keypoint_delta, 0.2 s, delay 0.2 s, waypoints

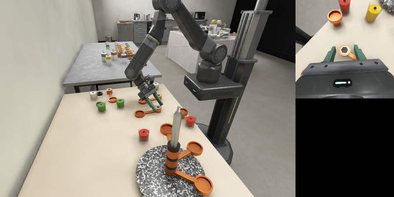R 58 467 696, 58 71 -41, -58 0 -82, 58. Camera 502, 0 51 86, 100 0 0

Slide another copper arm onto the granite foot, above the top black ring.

R500511500481499473519499527
